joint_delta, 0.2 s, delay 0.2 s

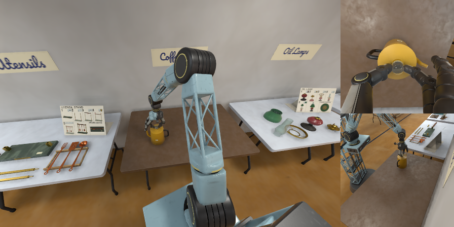R joints 16 35 20 106 -13 42 -65, 702 0 188, 0 5 -100, 26 97 5, 25, tips 0 -23 175, 30 95 176, 0 24 177, -30 95 176. Torso joints 510. Camera 16 169 911, 70 -31 -64, -40 -92 0

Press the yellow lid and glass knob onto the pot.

R501498501499501504499478t500506498i500500500m500489497
